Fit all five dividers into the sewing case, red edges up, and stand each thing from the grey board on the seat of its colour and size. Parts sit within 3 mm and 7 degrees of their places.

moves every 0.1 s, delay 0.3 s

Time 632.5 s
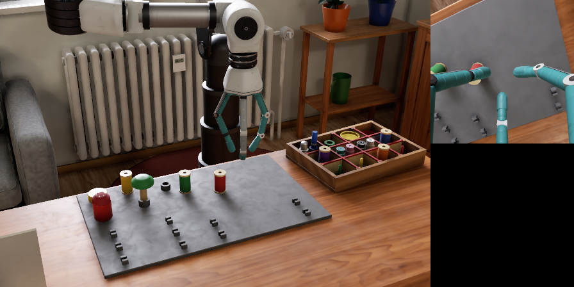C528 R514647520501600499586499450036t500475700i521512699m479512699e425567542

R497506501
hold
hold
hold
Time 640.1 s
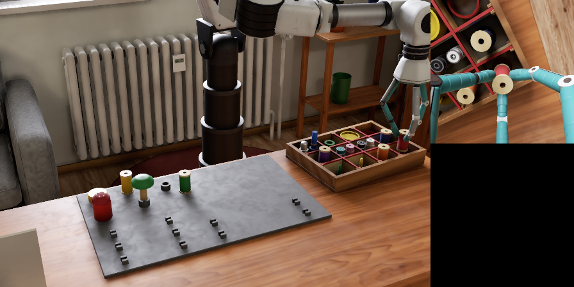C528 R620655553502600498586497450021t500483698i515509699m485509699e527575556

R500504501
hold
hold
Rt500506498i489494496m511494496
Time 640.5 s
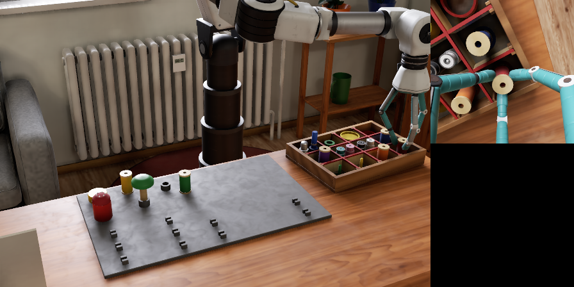C528 R620660554502600498586497450021t500483698i515509699m485509699e527578557

Rt500501500i499500500m500500501
Rt500499500i501500500m499500500
Rt500499500i501501500m499501500
Rt500498500i501501500m499501500
Rt500498500i502501500m498501500
Rt500496500i503502500m497502500
hold
Rt500497500i502501500m498501500
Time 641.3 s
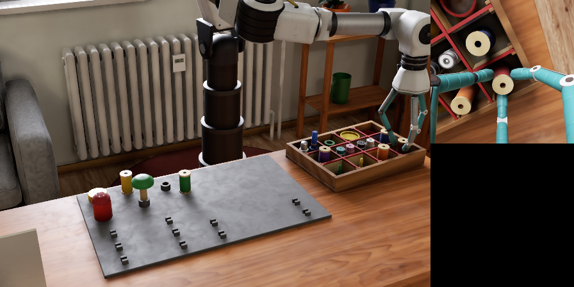C528 R620661553502600498586497450026t500481699i517510699m483510699e527578557

Rm498501500
Rt500499501i501500500
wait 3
R500492502
R499482502
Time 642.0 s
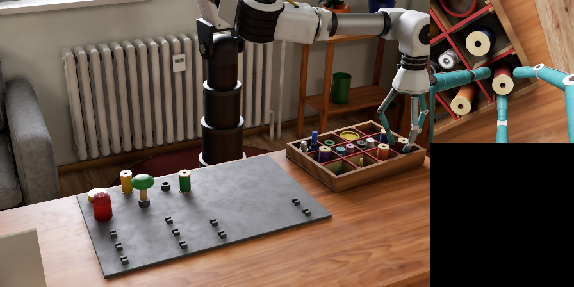C528 R620661553502600498586497450036t500475700i521512699m478513699e527578557

R494471500e489485486
R485468498
R468472493
R453481488
R442490485
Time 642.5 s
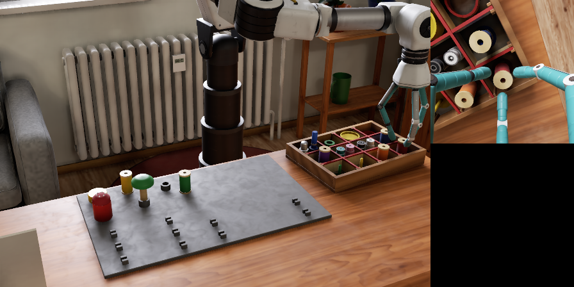C528 R620657553502600498586497450036t500476700i521512699m478513699e526576556

R438496484e439502468
R438499485e437501472
R438500485e437500476
R438501485501500502500e436502481
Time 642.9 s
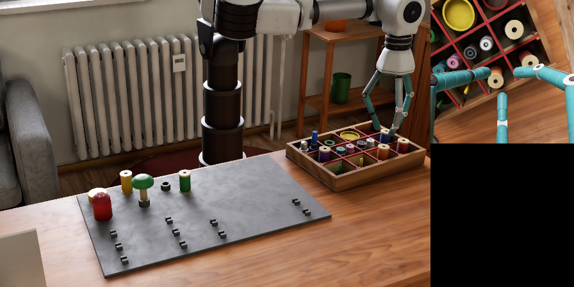C528 R605647549503600498586496450036t500476700i521512699m478513699e512573545

R438501485e434499484
R439501485
R439500485
R438500485
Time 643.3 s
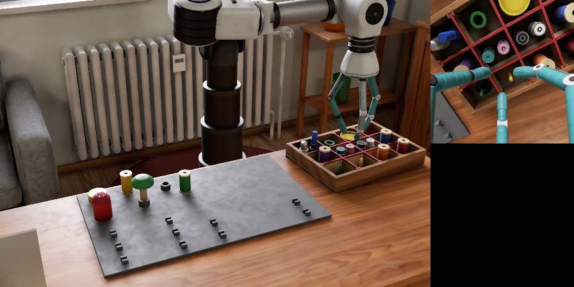C528 R585647544503600498586496450036t500476700i521512699m478513699e490573536

R438500485
R438500485
R439500485
R439501485e436491510
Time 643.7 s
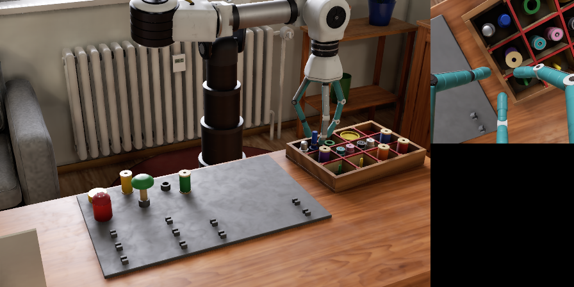C528 R560647538502600498586497450036t500476700i521512699m478513699e469572533

R439501485501500502500
R439500485
R439500485
R438500485
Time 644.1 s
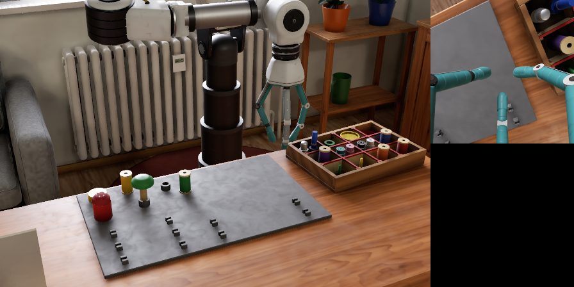C528 R538647532502600499586498450036t500476700i521512699m478513699e446571535

R438500485
R438500484
R440501484
R443505485
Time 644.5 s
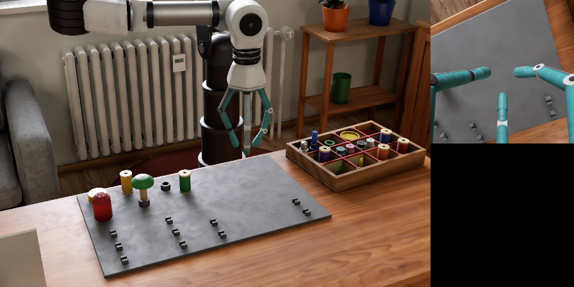C528 R519647527501600499586499450036t500476700i521512699m478513699e426567542

R449509488500500501500
R462513492
R477515496
R490511498
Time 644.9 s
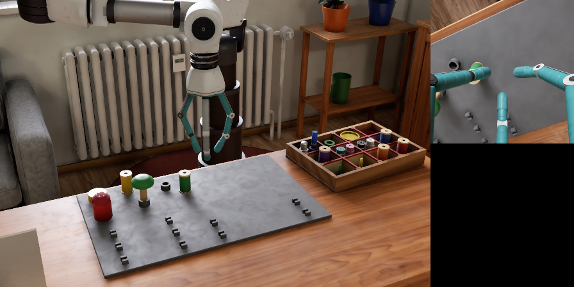C528 R494647520501600500586499450036t500476700i521512699m478513699e408563552

hold
hold
hold
hold
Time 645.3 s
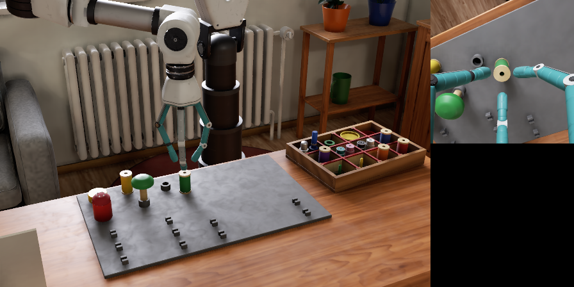C528 R483652517500600500586500450036t500476700i521512699m478513699e401562557

hold
R502500502
hold
R502500502
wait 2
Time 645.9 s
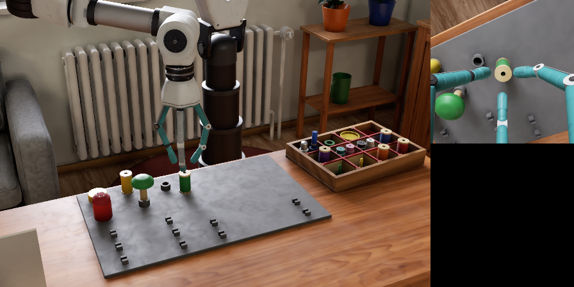C528 R483652517500600500586500450036t500476700i521512699m478513699e401562557

R501506503
R501513503
R501519503
R501521502
R501519502e504504497
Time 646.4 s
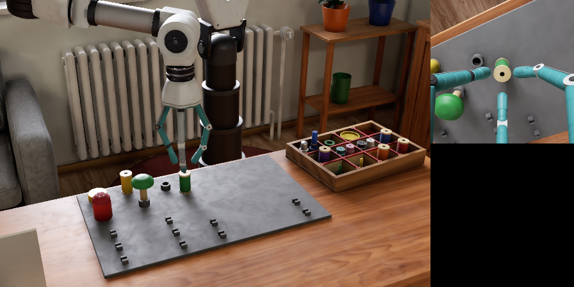C528 R483653517500600500586500450036t500476700i521512699m478513699e402562557

R501514502
R500508502
hold
hold
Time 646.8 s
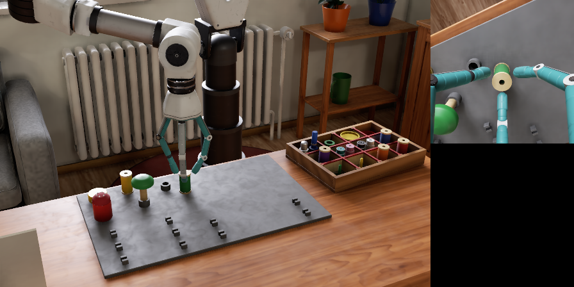C528 R483660517500600500586500450036t500476700i521512699m478513699e403564556

hold
R501500502
Rt500503500i498499500m502499500
Rt500506500i493496500m507496500
Rt500506500i496498500m508495500
Rt500506500i496498500m504497500
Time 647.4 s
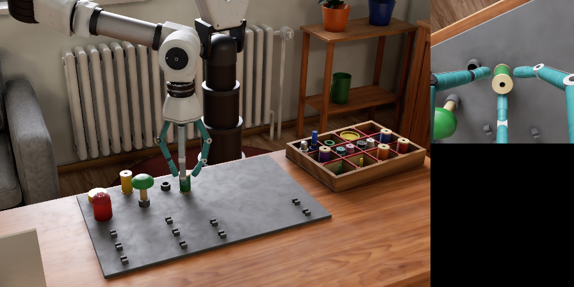C528 R483661518500600500586500450036t500476700i521512699m478513699e403564556

Rt500503499i497498499m503498499
Rt500509497i488493496m511494496
Rt500514495i482489493m518489493
Rt500511496i486491495m515491494
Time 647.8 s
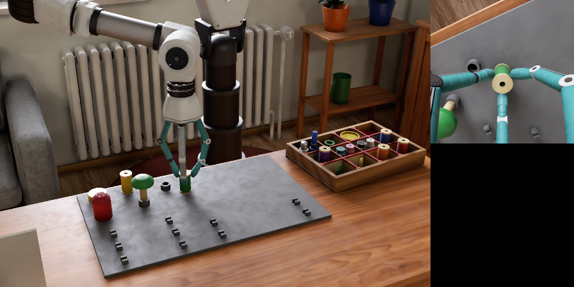C528 R483661517500600500586500450024t500482700i516510700m484510700e403564556

R501499502i486492495
R501491502
R505481502
R519473504
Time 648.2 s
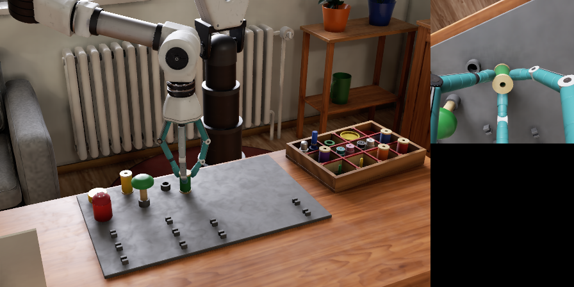C528 R483661518500600500586500450022t500483699i515509699m485509699e403564556

R536471506
R552478509
R562485510
R566492512e550509470
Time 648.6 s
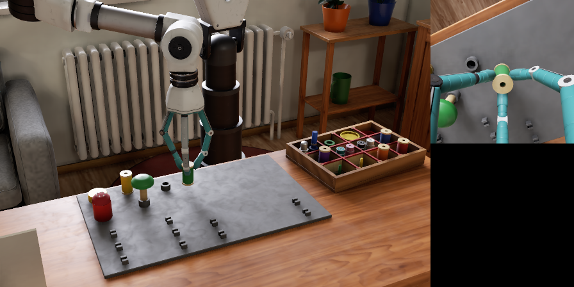C528 R485656518500600499586499450022t500483699i515509699m485509699e403563556

R567495512e553508472
R567495512
R566496512
R567496511
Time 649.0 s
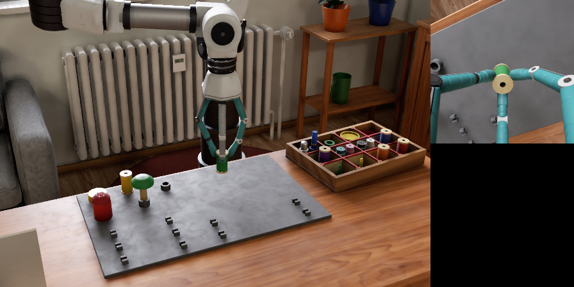C528 R505650520500600500586500450022t500483699i515509699m485509699e418566546

R567496511
R567496512e557506489
R566496512e558503492
R566496512e559501495
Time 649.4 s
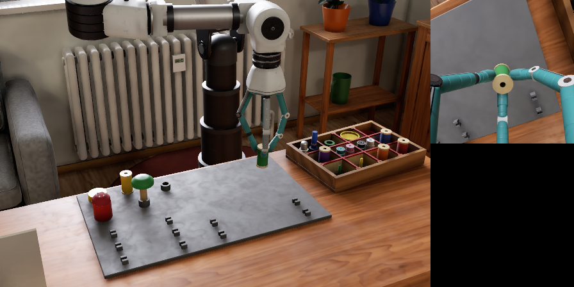C528 R531648524500600500586500450022t500483699i515509699m485509699e439569537

R566496511
R564499511
R558502510
R542508508
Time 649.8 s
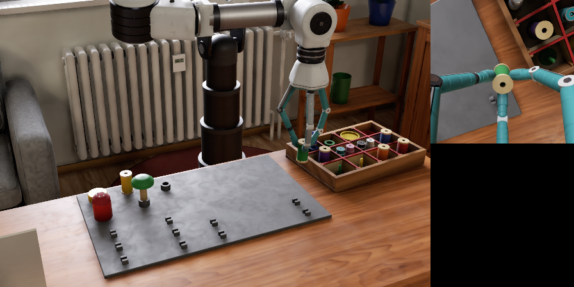C528 R555646527499600500586500450022t500483699i515509699m485509699e462570533

R526512506
R511511503
hold
hold
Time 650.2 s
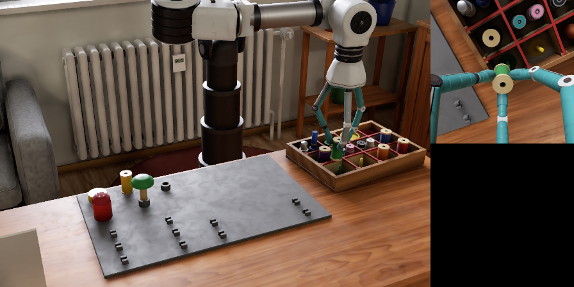C528 R573647529499600500586501450022t500483699i515509699m485509699e482571534

Rt500509497i485492494m515492494
R500501502
hold
hold
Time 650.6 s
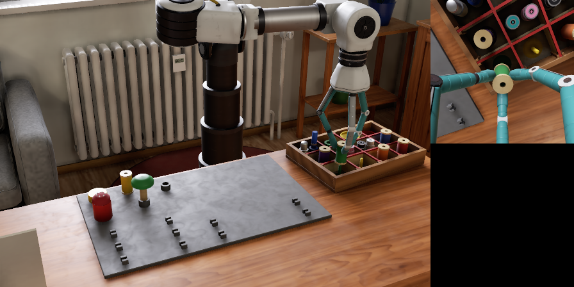C528 R575650530500600500586500450022t500483699i515509699m485509699e485573535

hold
R499501502
hold
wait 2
R501500502
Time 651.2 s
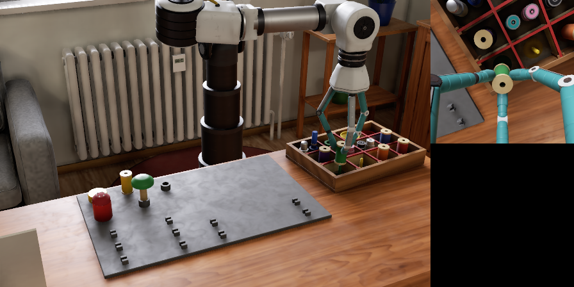C528 R575650530500600500586500450022t500483699i515509699m485509699e484573535

hold
R501501502
R501504502499500499500
R501509502
R501515502499500499500
R501519502
R501521502
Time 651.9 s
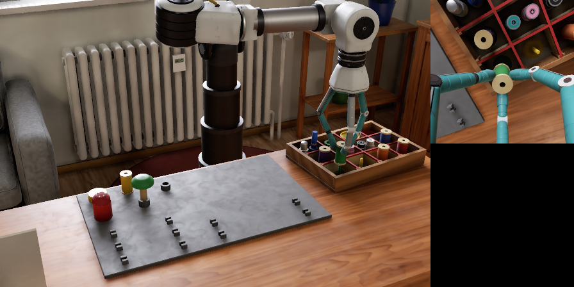C528 R575650530500600500586500450022t500483699i515509699m485509699e484573535

R500520502
R500516502
R500511502
hold
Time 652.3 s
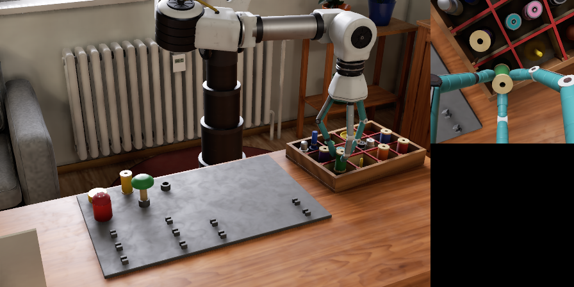C528 R576656530501600499586498450022t500483699i515509699m485509699e484576536

hold
Rt500510497i484492494m516492494
Rt500509498i485493495m515492495
Rt500511497i483492494m517491494
